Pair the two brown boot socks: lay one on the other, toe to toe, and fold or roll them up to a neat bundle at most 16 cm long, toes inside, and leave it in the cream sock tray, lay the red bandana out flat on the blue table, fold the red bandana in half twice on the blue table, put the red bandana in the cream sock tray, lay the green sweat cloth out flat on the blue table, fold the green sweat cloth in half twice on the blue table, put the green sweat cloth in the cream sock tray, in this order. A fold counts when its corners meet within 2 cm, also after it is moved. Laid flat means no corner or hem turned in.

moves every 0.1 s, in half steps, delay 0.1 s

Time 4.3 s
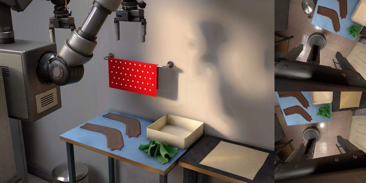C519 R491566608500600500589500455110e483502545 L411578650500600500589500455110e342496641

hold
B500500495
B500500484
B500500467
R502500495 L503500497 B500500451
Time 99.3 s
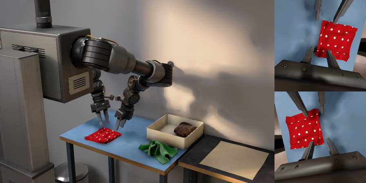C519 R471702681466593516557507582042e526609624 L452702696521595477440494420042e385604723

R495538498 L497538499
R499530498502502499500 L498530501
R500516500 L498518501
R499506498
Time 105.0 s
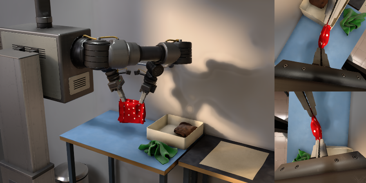C519 R505662680468593519531491595002e545580610 L483662686537593499475508403002e405583719

R523494508 L521492504e519490488
L506498500500498500500e507500495
R498498501499500498500 L500498500e500500500
Le500500500
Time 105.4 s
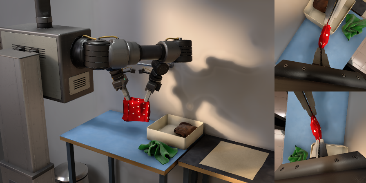C519 R510661681468593519528490595002e545578610 L487660687537593501479510403002e410580716

hold
hold
hold
hold
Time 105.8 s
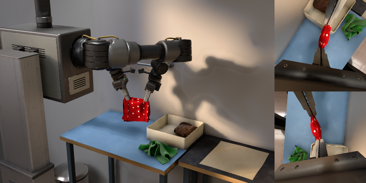C519 R510660681468593519528490595002e544578611 L487660687537593501479510403002e410580716

hold
B500500494
B500500481
R501500497 L501500497 B500500463
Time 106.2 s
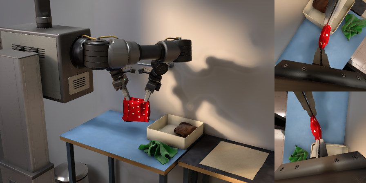C519 R510660680469593519529490595002e545578610 L487660686537593501478510403002e410580716

R504500494 B500500447
R506500493 L506500493 B500500436
B500500432
B500500433
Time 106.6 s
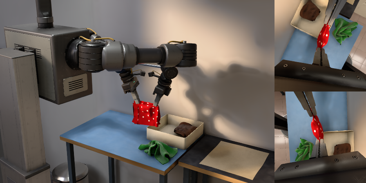C519 R524661661472593524544490589002e546578589 L502661670537593495463510408002e428580713

B500500438
B500500450
B500500464
L497500503 B500500482
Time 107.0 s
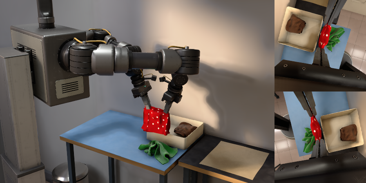C519 R534660638476593528558490581002e544578562 L514660651536593489448510415002e450580705

R497500503
R496500506 L496500506
hold
hold
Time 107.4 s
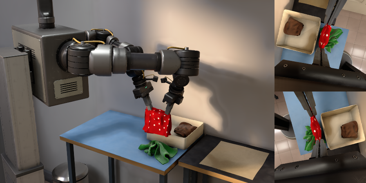C519 R534661636477593529560490580002e543578558 L515661650535593488446510416002e453580703

hold
hold
hold
hold
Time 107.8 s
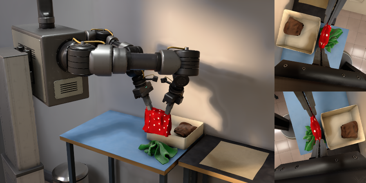C519 R534661636477593529560490580002e543578558 L515661650535593488446510416002e453580704

hold
hold
hold
hold
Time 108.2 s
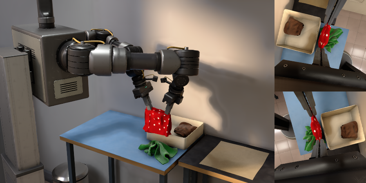C519 R534661636477593529560490580002e543578558 L515661650535593488447510416002e453580704

hold
hold
hold
R506516508 L506516508
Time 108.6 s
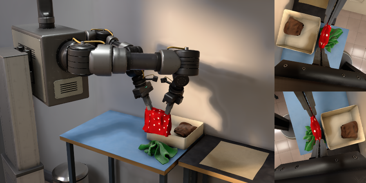C519 R534661636477593529560490580002e543578558 L515661650535593488447510416002e453580704

R512534519502500499500 L511534517499500498500
R519550529503502501500 L519552529
R524558537504502498500 L524558537498500496500
R529556544503502497500 L528556547498500494500
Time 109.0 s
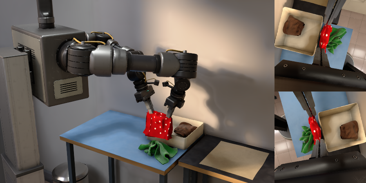C519 R537668641476593530560490579002e542581562 L518668654536592488446510416002e452585704

R534548549505502496500 L532548551501498493500
R537542556504504494500 L536544554503498492500
R537542556506504493500 L536542554503498492500e497522497
R538540555507504491500 L537540556502498490500e497520497
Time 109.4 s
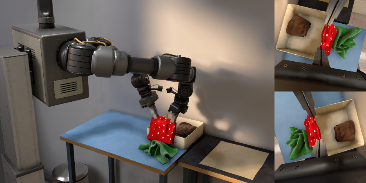C519 R544678651480592532561486578002e538588574 L525679665540591488448512416002e450592705

R537542552509504490500 L536540554502498490500
R534542551510506487500 L534540549502496490500
R533544547512508486500 L532542545504496490500
R532542545513510484500 L529542544504498490500
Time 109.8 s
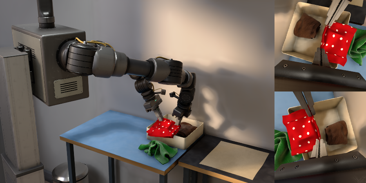C519 R552687662487591539562477575002e531595586 L532688676546588491450517415002e449597704

R529542542515510483500 L528542540504498490500
R524536536514508486500 L524536536502496490500
R521530528512506488500 L518528527501498491500
R513516516508504492500 L511514515
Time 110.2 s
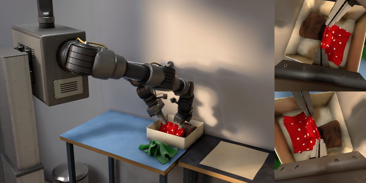C519 R557696671498588547563464569002e525603593 L538696684552585493453522414002e449605699

L504504505501500497500
L500500500
hold
hold
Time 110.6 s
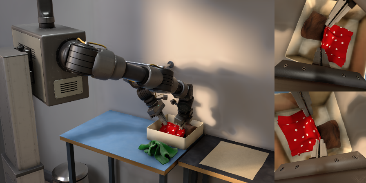C519 R558697672501587549563461567002e523606594 L539697685554584494454523415002e448607698

hold
hold
R500500500500500500534 L500500500500500500534
hold
hold
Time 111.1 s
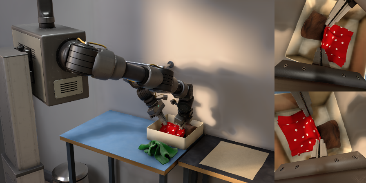C519 R559697672501587549563461567008e523606594 L539697685554584494454523414002e448607698

hold
hold
hold
R498496501 L500496500
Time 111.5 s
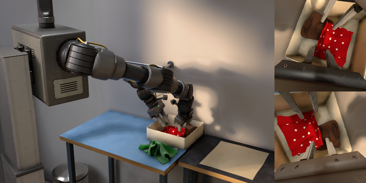C519 R559697672501587549563461567036e523606594 L539697685554584494454523414036e448607698

R502482504 L502482504
R502466506500502500500 L500466506
R493448499499506503500 L490448506501504502500
R477438486498510505500 L471438499500510504500e487448551
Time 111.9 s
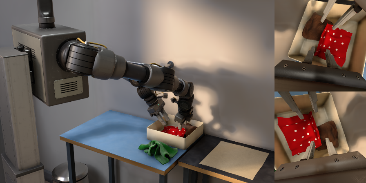C519 R559694673501587549564461567036e525604593 L539694686554584494454523414036e448604700

R457436466499516507500e555458418 L448438489500516506500e477442564
R438446450498522510500 L425448477501520508500e470448563
R427454440498526512500 L412456472501524508500e463454561
R424458438496526512500 L410462471499526509500
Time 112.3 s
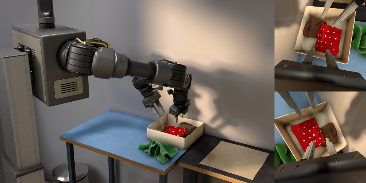C519 R551682666503588548573465559036e535596578 L529682684549586489444522420036e443594713

R421468436496528512500 L406472472500528511500
R419474436495530515500 L406478472500528511500
R418484435495530515500 L402484474500528511500
R418488435495532515500e506500463 L400490473500530511500e469474530
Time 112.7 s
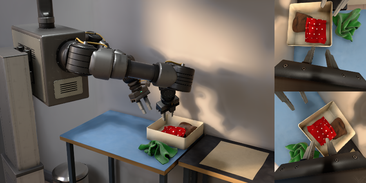C519 R535674653505589545586473543036e539595563 L510675678541589481429518432036e435586723

R416494433496532517500e502502473 L398494473501530513500
R416494435494532518500e501504482 L400498473501530513500
R422498437494530516500e500506489 L407500474500528511500
R429498445495528513500e499504498 L415502477500526511500
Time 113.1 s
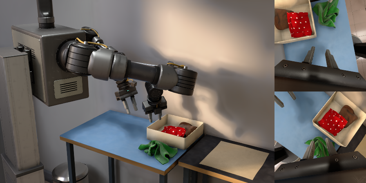C519 R518671639506591542596484523036e540595556 L489673673530592475415513449036e429582729

R446500460496522510500 L435502484501520508500
R462502472497514508500 L457500490500514506500
R481502486 L478500494
R494502496499502503500
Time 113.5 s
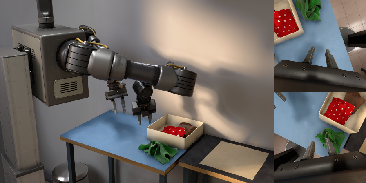C519 R506671630506592538599491507036e540596556 L475673669521594472408509462036e426580731

hold
R500500500
B500500499
B500500493
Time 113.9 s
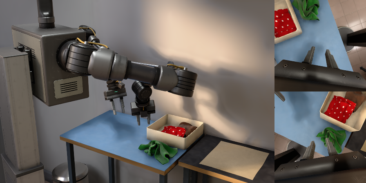C519 R505671630505592538600492506036e540596556 L474674669520594471408508462036e426580731

B500500481
R501500497 B500500467
L503498497 B500500454
R502500495 B500500443
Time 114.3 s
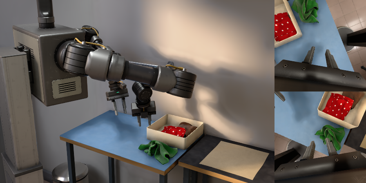C519 R507671625507592538600492501036e538596549 L478674665518594470406508467036e433580730

B500500433
L501500497 B500500428
R499500498 B500500423
B500500423
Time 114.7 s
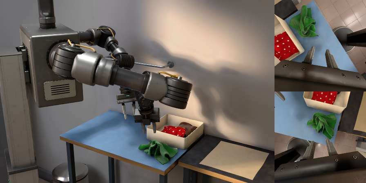C519 R512671603514592536598492483036e528596523 L491673648512594467401508485036e458580720

B500500423
B500500427
B500500433
B500500442
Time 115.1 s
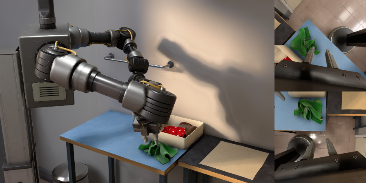C519 R512671577521592532592492461036e510596495 L502674626505594466401508507036e486580703

B500500452
B500500465
R500500504 L499500503 B500500478
hold
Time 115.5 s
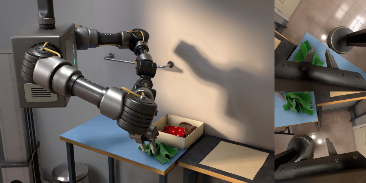C519 R509671560526592529585492448036e495596480 L506673610500594465403508522036e501580689

L500500504
hold
R501498502
hold
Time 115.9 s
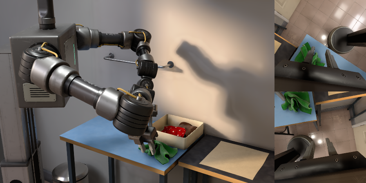C519 R509671559526592528584492447036e493596479 L506674609499594465403508523036e503580688

hold
hold
hold
R508502518503504501504 L515500509504502498504
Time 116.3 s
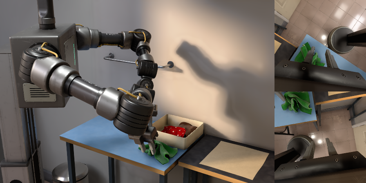C519 R509671559526592528585492447036e494596479 L506673609499594465403508523036e503580688

R516504539504508500500 L535502520508506499500
R528506562507514501500 L557504532513510499500
R538508580510518502500 L572506543516514497500
R541514593512520504500 L583512548518516497500
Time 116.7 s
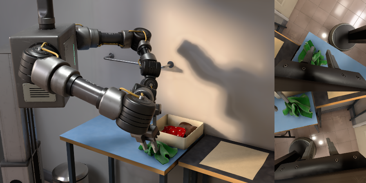C519 R512672566527592529581494442040e496598485 L513674612499595470404507527040e504578686

R542520595512522502500 L584518549519514499500
R539532588508522503500e516528584 L578528545517512499500e514496455
R536544580506520504500e510528585 L572540542517510499500
R532554571502520506500 L565552536515508500500
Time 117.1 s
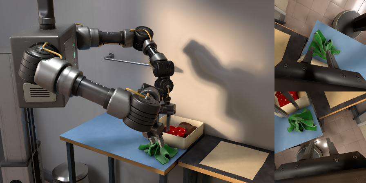C519 R521676585529590532572501430040e500604502 L530678622497598483408504538040e506576680

R528560562500518506500 L557560532512506504500
R524566553500516506500 L546564526510502504500
R520566542498514505500 L537564521510500504500
R513556531498512505500 L529554516508500503500e495558448
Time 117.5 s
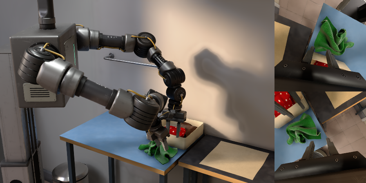C519 R527689599529591529562505422040e500611518 L542690629494599492409498542040e508583667

R509540522497508503500 L520538511505500502500
R505522511498504501500 L511520506
hold
hold
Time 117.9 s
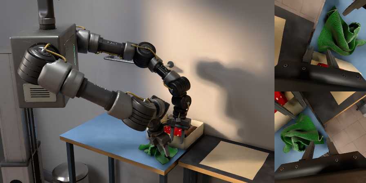C519 R529698604528593525557505418040e498615528 L547698632491600496410494542040e507592658

L497500499
hold
hold
L489488509503500497500
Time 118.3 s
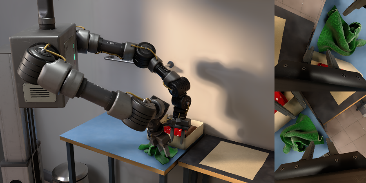C519 R529698604528593525557505418040e498616527 L547698632492600496409494542040e507592658

L473476518503498492500
L451466529506498489500
L434466539508498488500
L422478548510496492500
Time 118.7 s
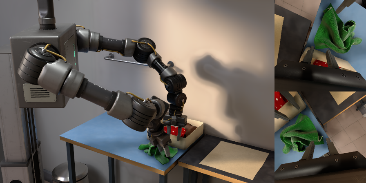C519 R529698604528593525557505418040e498616527 L541694635497600499409498541040e507587669

L416494553510494494500
L418508552511494495500
L422512548509494496500e484500546
L438510539506494500500
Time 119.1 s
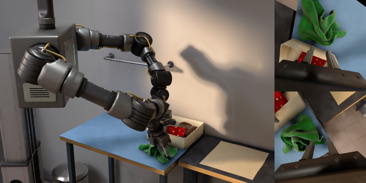C519 R529698604528593525557505418040e498616527 L525692646503600506407501538040e504584685

L459506526504496500500
L478504514
hold
hold
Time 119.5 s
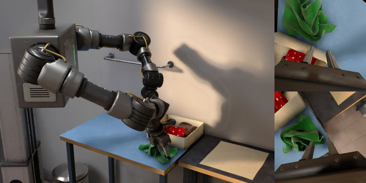C519 R529698604528593525557505418040e498616527 L515694652504599509406500535040e502584690

hold
L500486504500504500510
L499474513498508501500
L501466532494512502500
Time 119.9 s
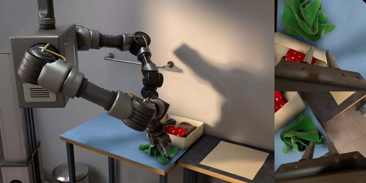C519 R529698604528593525557505418040e498616527 L515693652504599510407500536040e502584690

L501470549493516503500
L506484565493518503500e461492573
L505502574493518505500e458506570
L506510576493516505500
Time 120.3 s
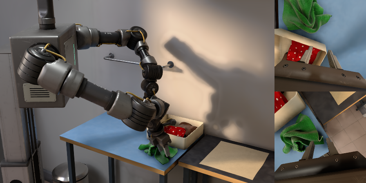C519 R529697604528593525557505418040e498615527 L516687661503600505411500546050e496579702

L506510567494514502500
L505508552496512502500e471506538
L501506534498508501500e477514527
L501502519e484512518
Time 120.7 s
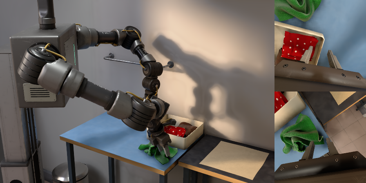C519 R529698604528593525557505418040e498616527 L517689675500600501416500555050e489580713

L500500506500502500500
L500500500
hold
L498502501
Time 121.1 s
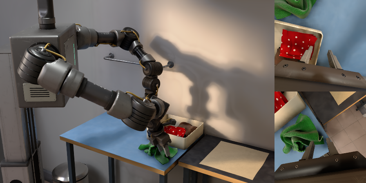C519 R529698604528593525557505418040e498615527 L517690678500600500418500557050e487582715

L493508509
L489518520
L489530520
L491538515
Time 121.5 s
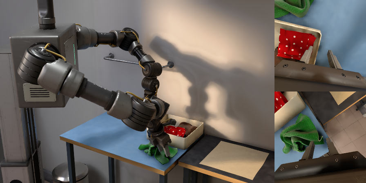C519 R529698604528593525557505418040e498615527 L516691680500600500418500557050e486583716

L496540506
L498540501
L501542497
L500540500
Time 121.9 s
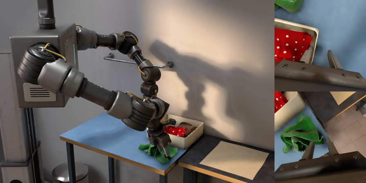C519 R529698604528593525557505418040e498615527 L515700681500600500418500557050e485588715

L500538500
L500530500
L499518498
hold
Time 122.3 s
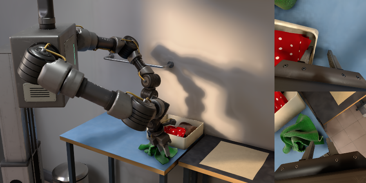C519 R529698604528593525557505418040e498615527 L515708681500600500418500557050e486594713

L501500493
L504500488
L505500485
L505500485
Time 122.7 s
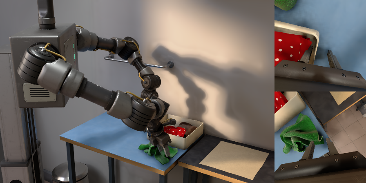C519 R529698604528593525557505418040e498615527 L515708680500600500418500557050e486595712

L506500484
L506500484
L505498485
L505500487e512496486
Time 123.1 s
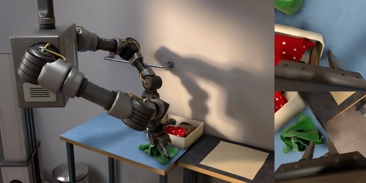C519 R529698604528593525557505418040e498615527 L516709677500600500418500557050e488595710

L503500492
hold
L500498500
hold
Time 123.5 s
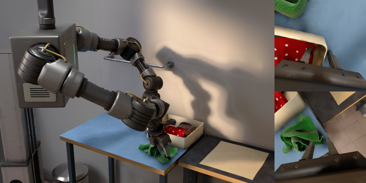C519 R529698604528593525557505418040e498615527 L517709675500600500418500557050e489595708

hold
L493500503
L488500507
L488504507
